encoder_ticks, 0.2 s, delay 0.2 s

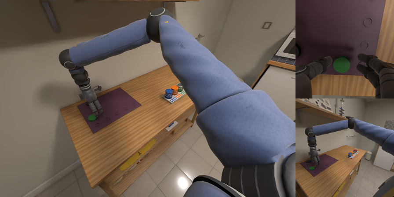R joints 107 11 -112 92 -72 17 -27, 771 65 71, -2 -2 -100, -95 -30 3, 64, tips 0 -44 177, 15 42 178, -15 42 178. Torso joints 621. Base. Head -24 40. Camera 135 -37 627, 70 -31 -64, -41 -91 0
3266,2172,770,3098,1233,2240,1741,64,0,-44,177,15,42,178,-15,42,178,621,0,0,2048,1773,2501

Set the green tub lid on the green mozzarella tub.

3251,2137,766,3076,1248,2232,1758,64,0,-44,177,15,42,178,-15,43,178,621,0,0,2048,1773,2501
